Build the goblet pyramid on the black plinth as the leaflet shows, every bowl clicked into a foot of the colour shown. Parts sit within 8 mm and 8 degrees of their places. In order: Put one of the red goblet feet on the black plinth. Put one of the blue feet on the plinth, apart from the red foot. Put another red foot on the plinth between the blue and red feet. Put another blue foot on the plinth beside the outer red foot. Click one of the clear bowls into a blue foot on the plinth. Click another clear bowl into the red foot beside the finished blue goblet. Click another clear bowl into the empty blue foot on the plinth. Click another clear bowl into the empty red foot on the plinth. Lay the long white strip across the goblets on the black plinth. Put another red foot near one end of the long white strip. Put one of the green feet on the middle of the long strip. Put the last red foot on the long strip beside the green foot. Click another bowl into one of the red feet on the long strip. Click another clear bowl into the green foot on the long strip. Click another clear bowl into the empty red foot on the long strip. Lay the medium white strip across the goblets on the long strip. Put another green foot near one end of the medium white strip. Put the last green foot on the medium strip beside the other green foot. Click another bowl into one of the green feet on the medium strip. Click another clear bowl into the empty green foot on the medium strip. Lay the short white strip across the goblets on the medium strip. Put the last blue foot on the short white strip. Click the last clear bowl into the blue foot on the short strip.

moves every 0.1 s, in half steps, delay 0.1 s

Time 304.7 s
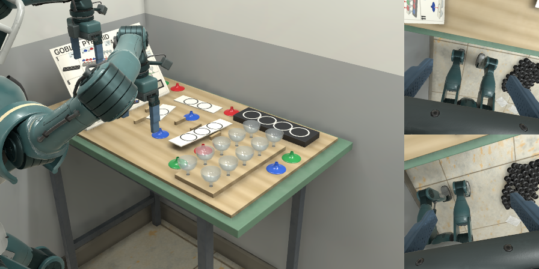C529 R459641524500600500571500430110e457586449 L413628602500600500571500430110e341586623

hold
R500496500 L500496500
R500484500e500484500 L500484500e500484500
R500468500e500466500 L500468500e500466500
R500454500e500456500 L500454500e500456500
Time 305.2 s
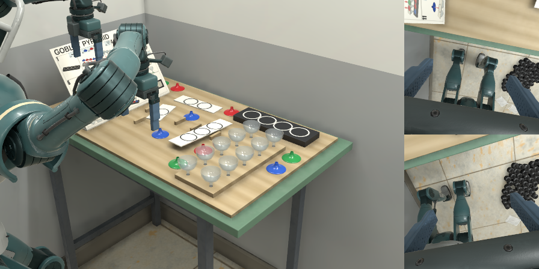C529 R459638524500600500571500430110e457585449 L413626602500600500571500430110e341585623

R500448500e497454500 L500448500e501454498
R500450500e497456500 L500450500e501456498
R500458500e500458500 L500458500e500458500
R500460500e500460500 L500460500e500458500
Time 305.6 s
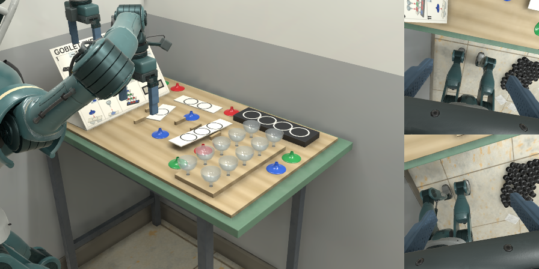C529 R459628524500600500571500430110e457575449 L413615602500600500571500430110e342575623

R500460500e500460500 L500460500e500460500
R500460500e500460500 L500460500e500460500
R500462500e500460500 L500462500e500460500
R500470500e503462500 L500470500e500462503
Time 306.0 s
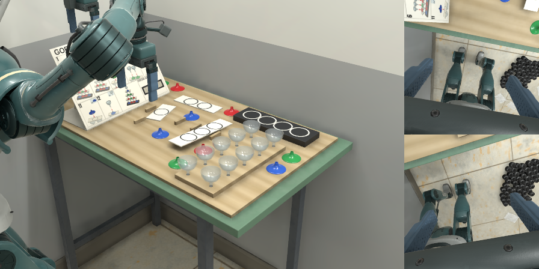C529 R459619524500600500571500430110e457566449 L413606602500600500571500430110e342566623

R500484500e503474500 L500484500e499474504
L500496500
R500500500
hold
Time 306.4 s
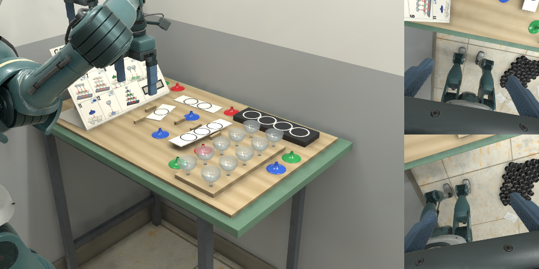C529 R459616524500600500571500430110e458561449 L413604602500600500571500430110e341561624

hold
hold
B501500497
B503499491
B506499482
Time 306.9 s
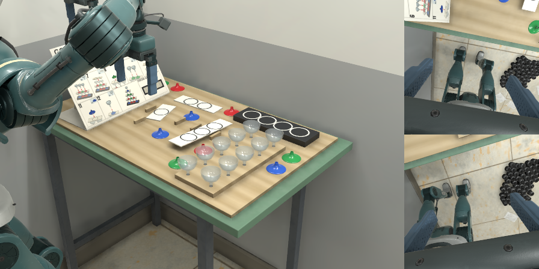C529 R459616524500600500571500430110e457561449 L413603602500600500571500430110e342561624

B510498473
B513498464
B515497456
B517496449
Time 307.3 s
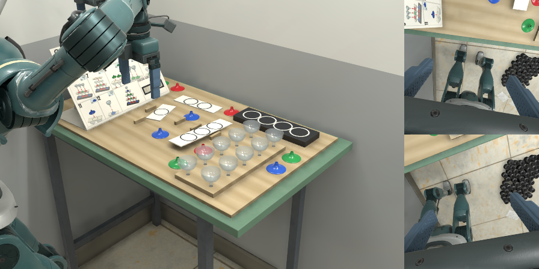C529 R462616519500600500566500425110e455561444 L422603599500600500566500425110e353561626

B520495442
B522495436
B524495431
B526494426
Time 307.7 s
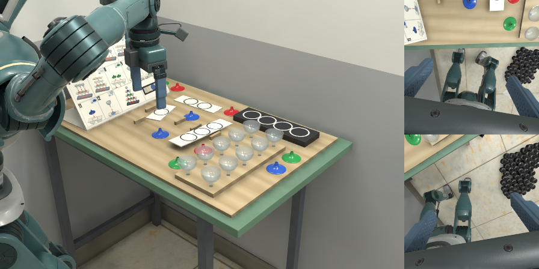C529 R469616505500600500552500415110e449561432 L443603591500600500552500415110e379561630

B527493422
B527493420
B528493418
B528493417
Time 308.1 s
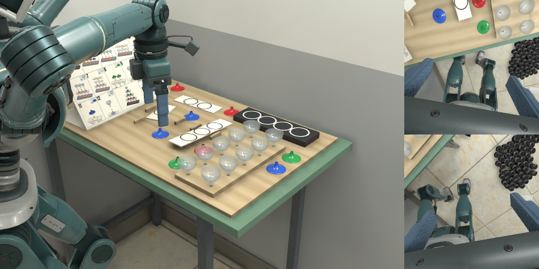C529 R474616485500600500531500405110e438561419 L469603575499600500531500405110e415561627

B528493417
B528493418
B528493420
B526494423
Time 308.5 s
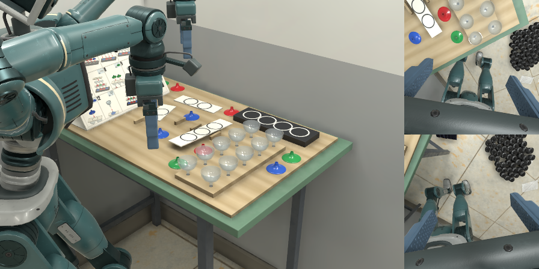C529 R474616463500600500507500400110e423561407 L491603551499600500507500400110e452561614

B525494427
B523494432
B522495438
B520496444
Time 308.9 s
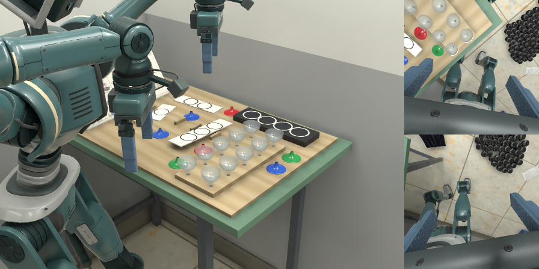C529 R469616443500600500485500401110e407561400 L505603526499600500485500401110e481561596

B517497450
B514497457
B512497466
B509498474
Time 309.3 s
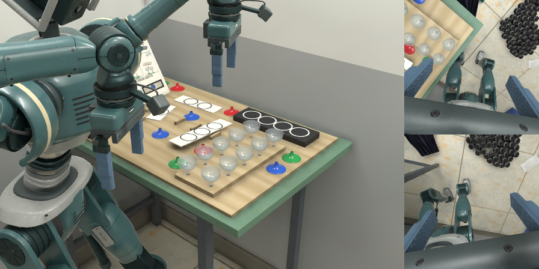C529 R464616431500600500470500405110e396561398 L512603507499600500470500405110e499561580

B506499483
B503500492
hold
hold
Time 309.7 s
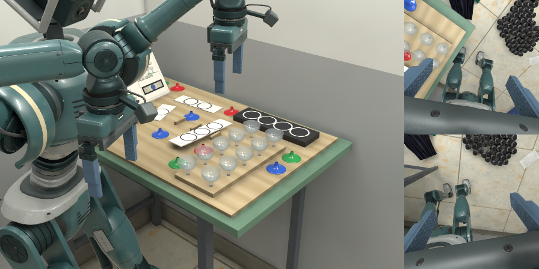C529 R461616426500600500465500406110e392561397 L514603500500600500464500407110e505561574

hold
hold
L498510514500494500460
L494520534501488502460
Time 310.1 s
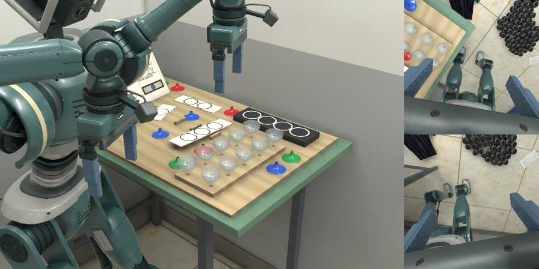C529 R461616427500600500465500406110e392561397 L513603500500600500464500407110e505561574

L488536562502476504460
L484550581500468504460
L484558593500464504460e487528596
L483560596501462506460e481532597
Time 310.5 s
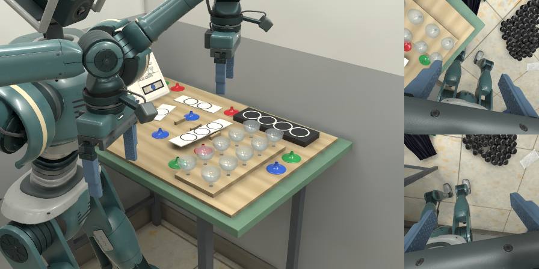C529 R461616427500600500465500406110e392561397 L511611511498600500480500402080e505565586

L480558595501460506462e476542596
L483558596501460506500e469548596
L483560596501462506500
L482560594500462504500
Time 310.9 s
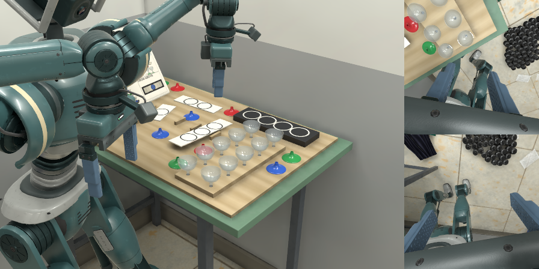C529 R461616427500600500465500406110e392561397 L507623532494600499509500400044e499573607

L482560594498462505500
L483558596499462507500
L483558596499462507500
L484560593500462504500
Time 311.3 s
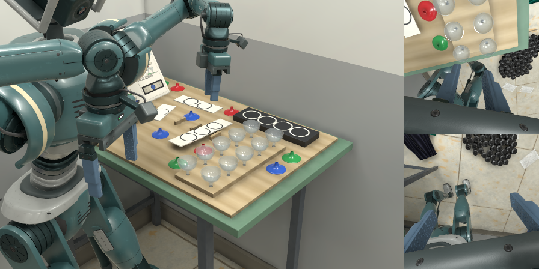C529 R461616427500600500465500406110e392561397 L504636553490599495537499407033e488590627

L484560593499462503500
L483564591498462505500
L486572585498462505500
L489580577497462504500
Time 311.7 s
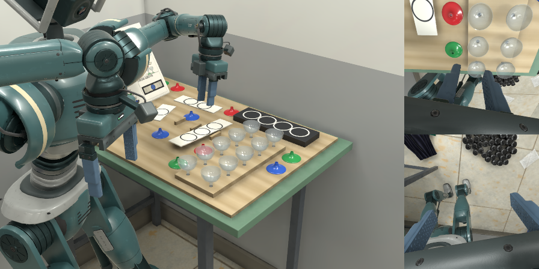C529 R461616427500600500465500406110e392561397 L500649572489599490562499421033e467613640

L491590563497462504500e398538510
L494598550497460504500e419518502
L497604535497462504500e440510501
L499600521496466502500e462506499
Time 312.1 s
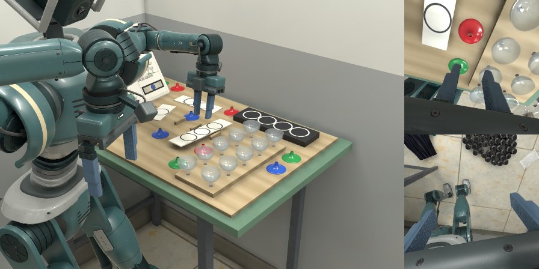C529 R461616427500600500465500406110e392561397 L498669586489598484582500442033e446623642

L500578509498476501500e483494502
L501552502500486500500e500482504
L500526500e504482504
hold
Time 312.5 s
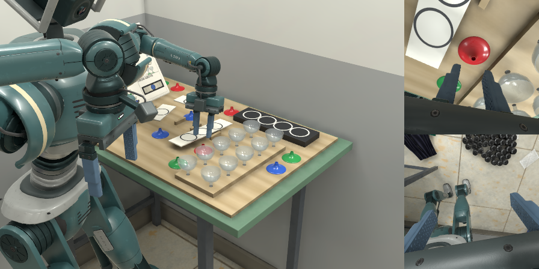C529 R461616427500600500465500406110e392561397 L497686589491598481591500459033e441622642

hold
hold
L504516503500500500497e508488503
L504530504e517480503
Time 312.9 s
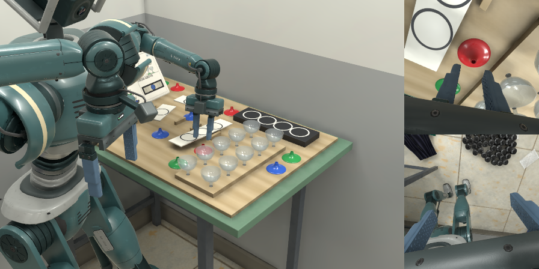C529 R461616427500600500465500406110e392561397 L497687589491598481591500459033e442621643

L504534503e521478503
L501528502500500500476e517480503
L500518500e512488501
Le507490501
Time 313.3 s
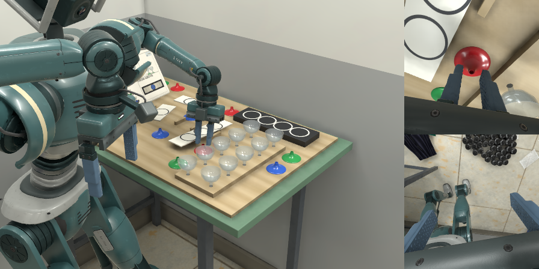C529 R461616427500600500465500406110e392561397 L498693590491598481591501459021e446617643

hold
hold
hold
L500484500
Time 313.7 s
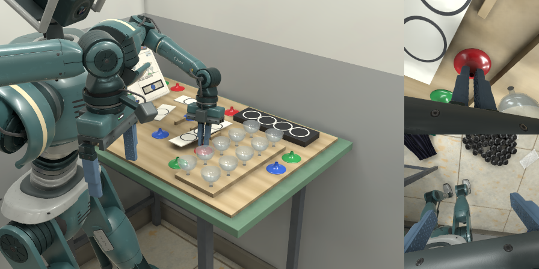C529 R461616427500600500465500406110e392561397 L498694590491598481591500459009e446615643

L504466504500498500500
L523458529500490500500
L545462556500482500500
L562472576500478500500e497510499
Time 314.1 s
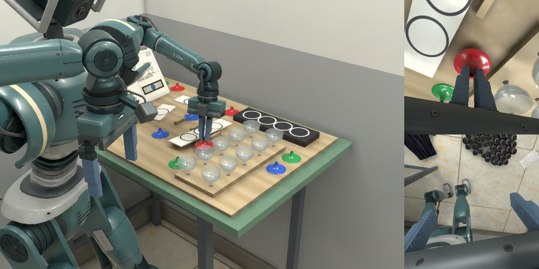C529 R461616427500600500465500406110e392561397 L500688592492598481592500462008e444615643

L570480583500476500500
L572484587500476500500
L574486586500476500500
L577486583500476500500e541496497
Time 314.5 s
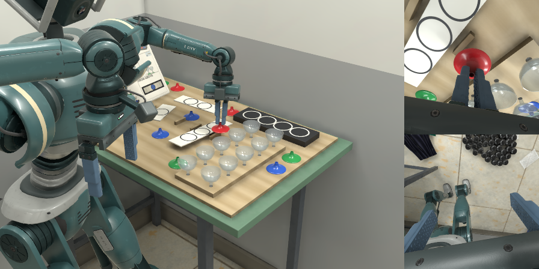C529 R461616427500600500465500406110e392561397 L514683609495598479598500478008e446616643

L582486575502478499500e557494494
L594486559502478499500
L605486537502476499500
L612488509502476499500
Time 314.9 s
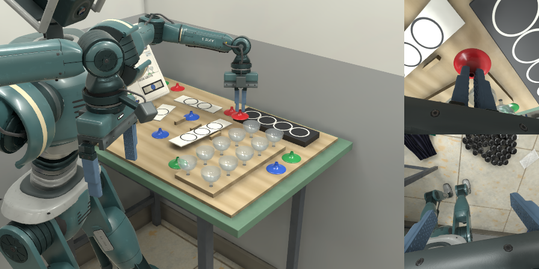C529 R461616427500600500465500406110e392561397 L532680625499598479600500495008e459613642

L612490487502476499500
L611494476502478499500
L603498474500478500500
L570514479500484500500
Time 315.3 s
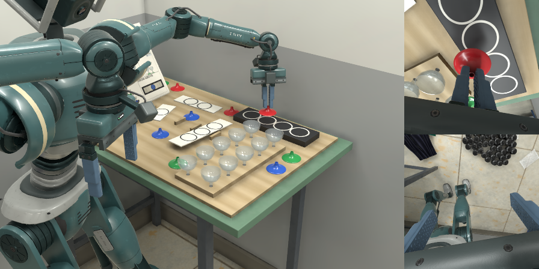C529 R461616427500600500465500406110e392561397 L556678625502598479599500513008e481606634

L533526490502490499500
L508522498
hold
hold
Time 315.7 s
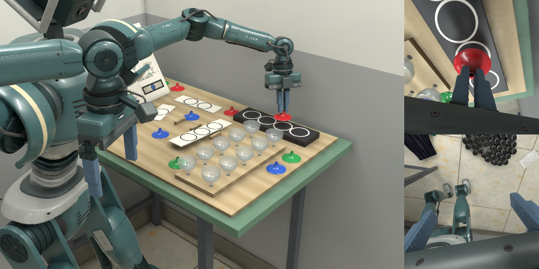C529 R461616427500600500465500406110e392561397 L565681622504598480598500521008e491606627

hold
L501510497
L503520496e509500491
L502526495e509502491
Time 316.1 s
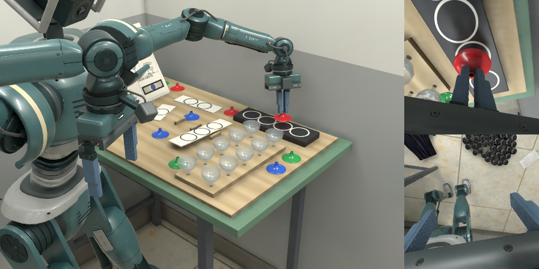C529 R461616427500600500465500406110e392561397 L565682622504598480598500521008e491606627

L502526495e511504495
L501524497e508506494
L502520499
L500516500
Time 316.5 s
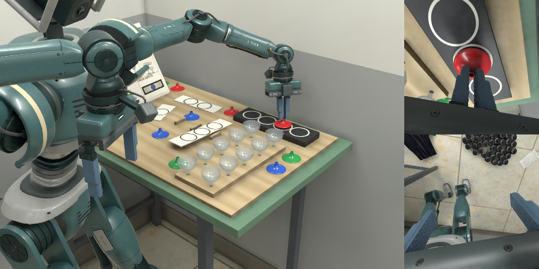C529 R461616427500600500465500406110e392561397 L566688621504598480598500521008e493607625

L500510500500500500521
hold
hold
hold
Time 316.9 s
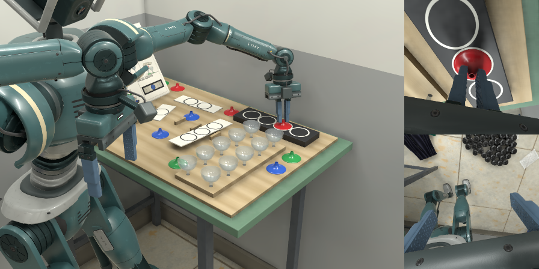C529 R461616427500600500465500406110e392561397 L566690621504598480598500521018e494608625

hold
hold
hold
hold
L500482500
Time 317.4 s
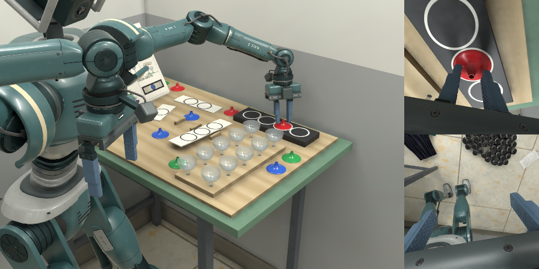C529 R461616427500600500465500406110e392561397 L566690621504598480598500521029e494608625

L493468504500500500504
L461468515503500501500
L423478529505500502500
L401488538507500501500
